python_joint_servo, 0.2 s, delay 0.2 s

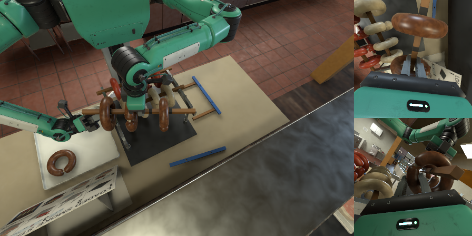R joints 81 63 -118 113 42 54 -22, 493 -154 287, 17 94 31, 63 -34 69, 32. L joints 98 10 -86 86 97 -95 143, 571 -59 341, 0 1 -100, 91 -40 0, 13. Torso joints 682. Base. Camera 885 -121 864, -39 27 -88, 45 89 7
right.servo_j([1.414, 1.100, -2.057, 1.968, 0.731, 0.936, -0.380])
right.gripper.move(0.032)
left.servo_j([1.704, 0.166, -1.509, 1.505, 1.692, -1.665, 2.503])
left.gripper.move(0.013)
torso.move(0.682)
base.move(0.000, 0.000, 0.000)

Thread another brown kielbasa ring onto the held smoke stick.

right.servo_j([1.393, 1.072, -2.043, 1.954, 0.746, 0.927, -0.403])
right.gripper.move(0.023)
left.servo_j([1.707, 0.165, -1.509, 1.506, 1.692, -1.668, 2.505])
left.gripper.move(0.000)
